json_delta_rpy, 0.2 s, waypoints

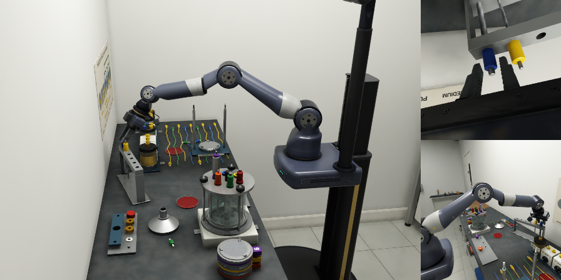R 822 -88 1033, 55 17 -82, -29 96 0, 30. Base. Camera 673 1534 1713, -12 -91 -39, -99 13 0

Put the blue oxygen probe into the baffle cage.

{"arm": {"position": {"x": -0.3, "y": -0.3, "z": -11.8}}, "base": {"forward": 0.0, "left": 0.1, "turn_left": 0.0}}
